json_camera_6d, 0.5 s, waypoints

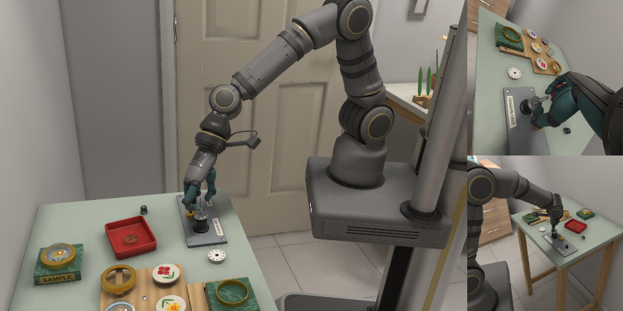R -68 102 868, -1 90 44, -57 35 -74, 19, tips 14 17 91, 14 61 92, 5 37 58. Base. Camera 1368, 4 -89 -45
{"arm": {"position": [-0.068, 0.102, 0.868], "rotation": [0.822, 0.256, -0.509, -0.570, 0.353, -0.742], "gripper": 0.019, "thumb": [0.014, 0.017, 0.091], "index": [0.014, 0.061, 0.092], "middle": [0.005, 0.037, 0.058]}, "base": [0.000, 0.000, 0.000]}

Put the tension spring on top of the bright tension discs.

{"arm": {"position": [-0.124, 0.057, 0.874], "rotation": [0.693, 0.322, -0.645, -0.721, 0.289, -0.630], "gripper": 0.019, "thumb": [0.013, 0.018, 0.091], "index": [0.014, 0.060, 0.092], "middle": [0.005, 0.037, 0.062]}, "base": [0.000, 0.000, 0.000]}
